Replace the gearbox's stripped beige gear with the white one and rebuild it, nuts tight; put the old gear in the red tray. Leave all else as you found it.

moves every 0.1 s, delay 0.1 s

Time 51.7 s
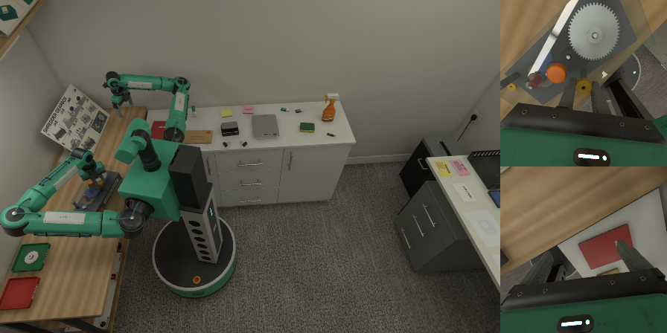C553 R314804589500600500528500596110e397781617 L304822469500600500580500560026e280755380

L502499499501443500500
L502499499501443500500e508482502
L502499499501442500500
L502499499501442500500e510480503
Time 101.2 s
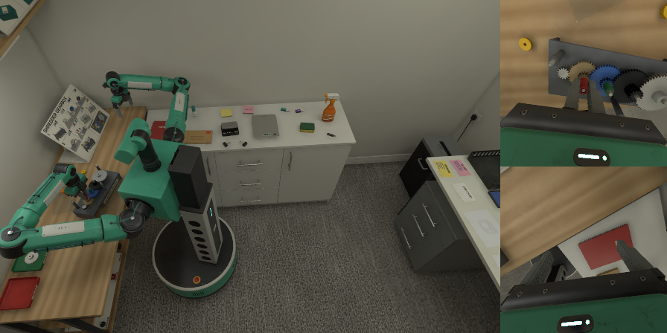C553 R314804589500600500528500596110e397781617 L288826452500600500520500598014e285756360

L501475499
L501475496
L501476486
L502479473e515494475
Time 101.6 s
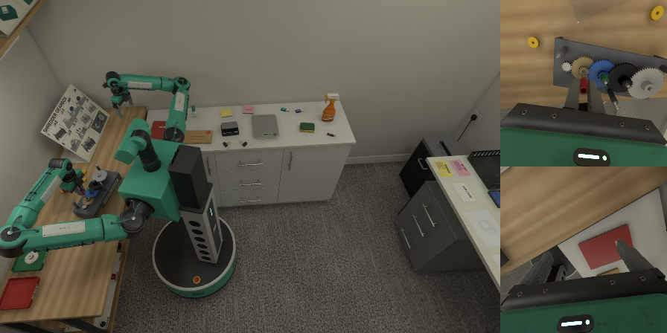C553 R314804589500600500528500596110e397781617 L288816452500600500520500598014e287752359

L503487460
L504496451
L503503448
L503508451
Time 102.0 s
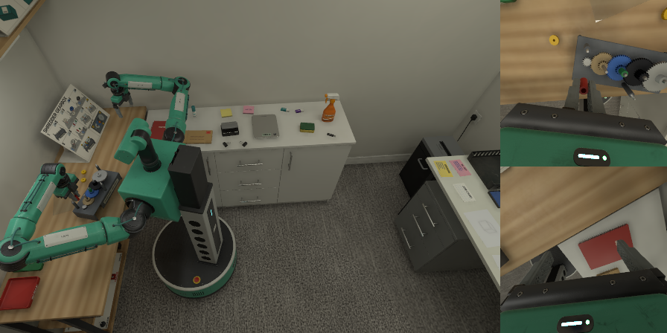C553 R314804589500600500528500596110e397781617 L289811437500600501520500598014e294753344

L503523462e519520467
L502537474
L501546487
L501549495
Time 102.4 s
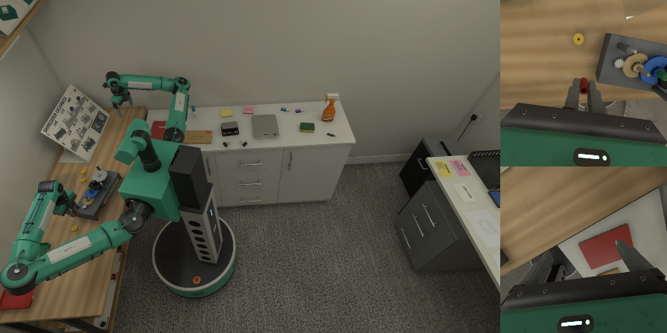C553 R314803589500600500528500596110e397782617 L289820421500600500520500598014e302762329

L501550499e491519503
L501548500e491518504
L501539500e492515504
L501528500
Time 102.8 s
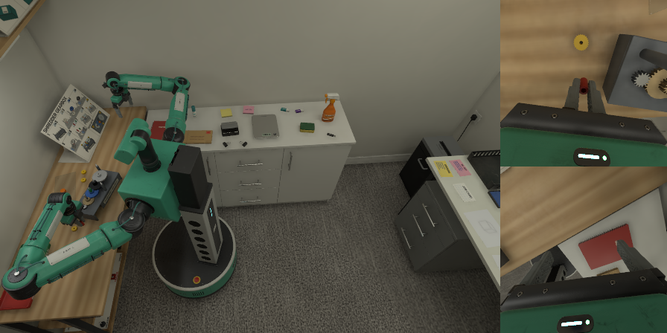C553 R314803589500600500528500596110e397781617 L289841420500600500520500598014e299771329

L501519500
L501513499
L500506499
hold
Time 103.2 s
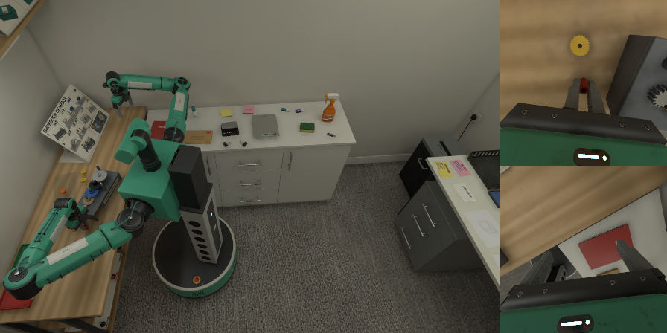C553 R314804589500600500528500596110e397781617 L289851420500600500520500598014e297775330

hold
hold
L500501499500500500512
hold
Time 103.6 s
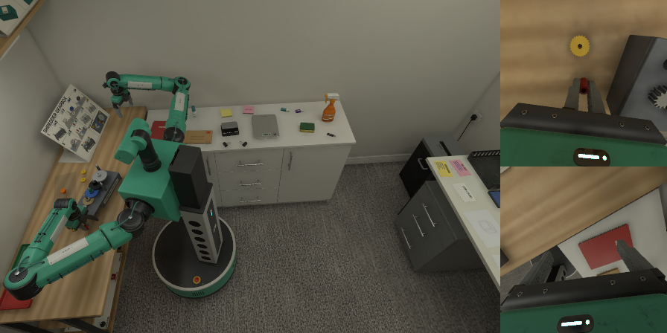C553 R314804589500600500528500596110e397781617 L289851420500600500520500598016e297775330

hold
hold
L502493500
L501482499
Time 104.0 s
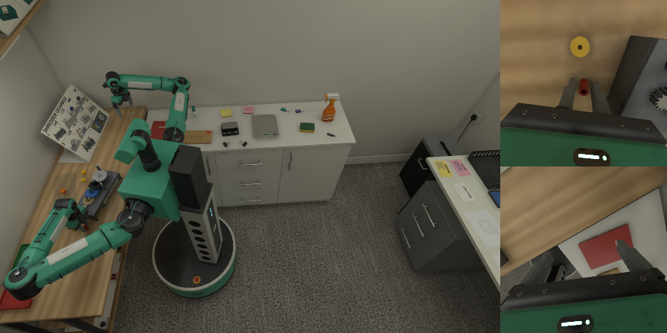C553 R314804589500600500528500596110e397781617 L289851420500600500520500598026e297775330

L501468499500500500504
L501456499
L501449500e508477499
L501447500e508477500
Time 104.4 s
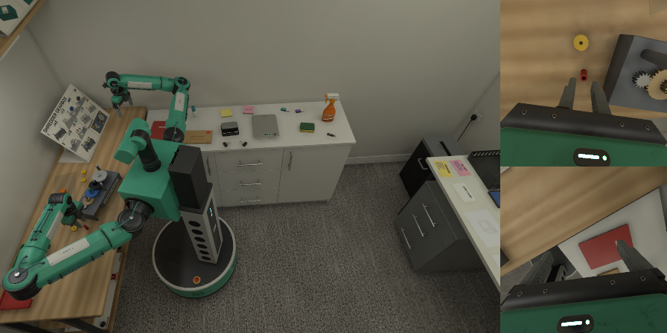C553 R314803589500600500528500596110e397781617 L289837420500600500520500598026e300771328

L501450508e502476507
L501456520e492475520
L501468534e482475533
L501484545e474479545
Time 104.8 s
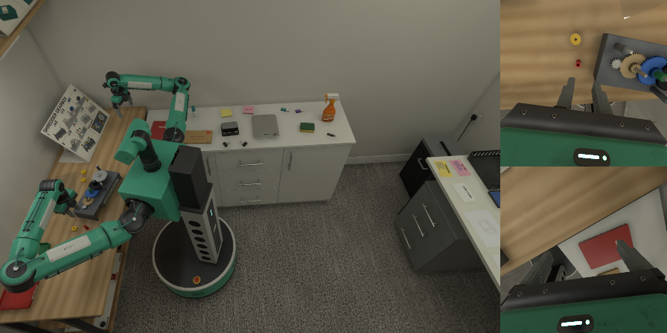C553 R314803589500600500528500596110e397781617 L289817426500600500521500598030e301760332

L501495551e472483550
L501499553e473487553
L502500552e477489553
L502501551e480491553
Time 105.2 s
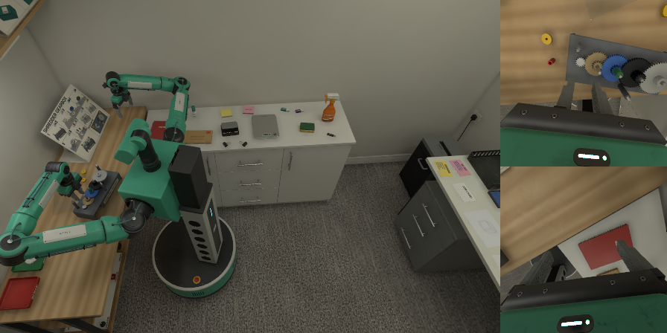C553 R314804589500600500528500596110e397781617 L290814447500600499520501598030e290752352

L502505542e485496543
L501512526
L500513511
L500507502
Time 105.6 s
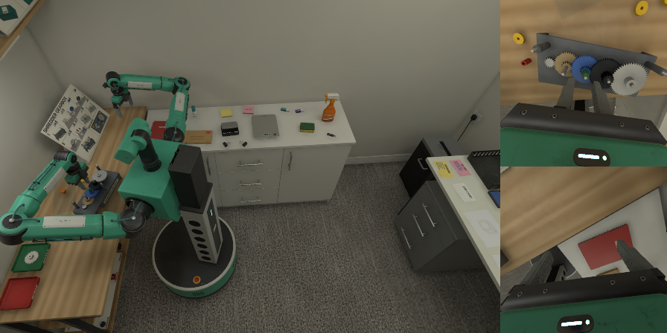C553 R314804589500600500528500596110e397781617 L290818462500600499520501598030e284750370

hold
hold
hold
L501507499
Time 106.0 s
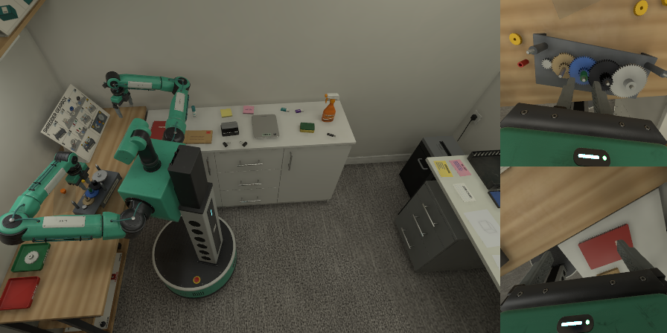C553 R314803589500600500528500596110e397781617 L290819463500600500520500598030e283751371

L501515499
L501519499
L500518499
L501514499
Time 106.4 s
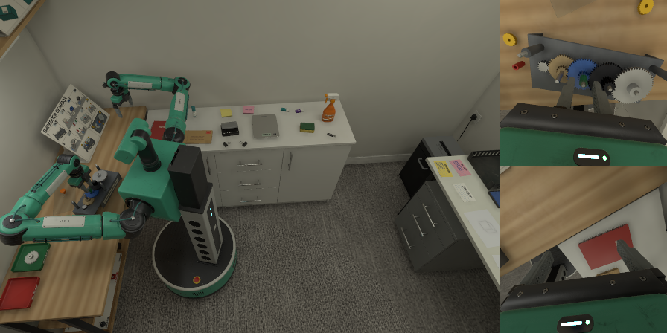C553 R314804589500600500528500596110e397781617 L290825463500600500520500598030e282754371

L501510499
L501505499
hold
hold
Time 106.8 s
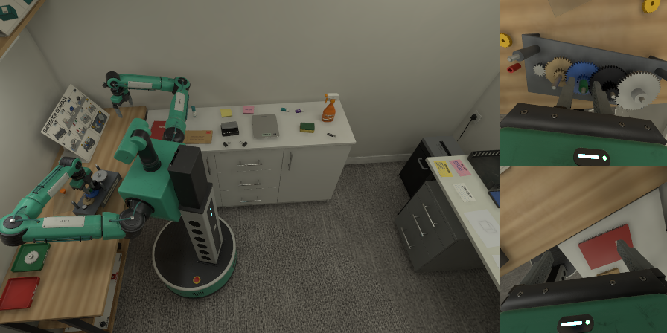C553 R314804589500600500528500596110e397781617 L290829463500600500520500598030e281756372

L501500499501500501470
hold
L501499498500500500500
hold
L500499499
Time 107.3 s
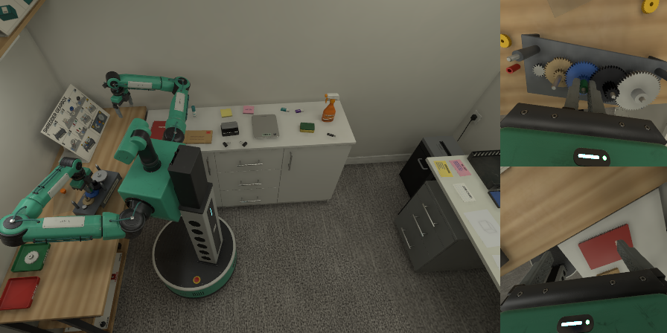C553 R314804589500600500528500596110e397781617 L290829463500600500520500598014e281756372

hold
hold
L501489499
L501479499e505488499
